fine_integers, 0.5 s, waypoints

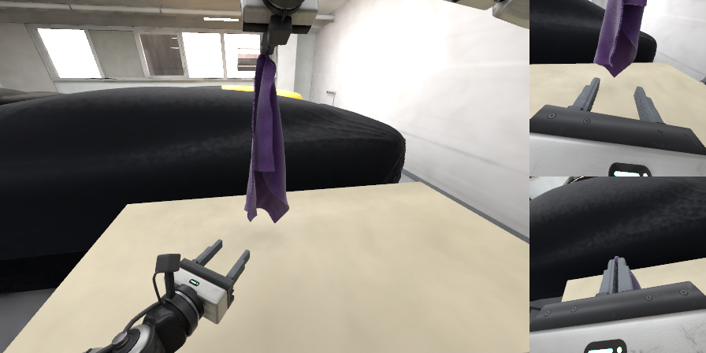R 581 -116 791, 91 -3 -42, -3 -100 0, 4. L 416 -2 403, 80 -58 -14, -58 -81 0, 60. Base. Head -12 29. Camera 129 -18 739, 86 -18 -48, -20 -98 0
58124,-11593,79076,26340,-426,16870,407,41564,-196,40253,20057,-6447,17442,6018,0,0,0,-2016,4975

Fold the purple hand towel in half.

58127,-11608,79056,26330,-435,16880,358,49513,-4603,40200,20014,-5510,18470,6018,-4,1,1,-2015,4979
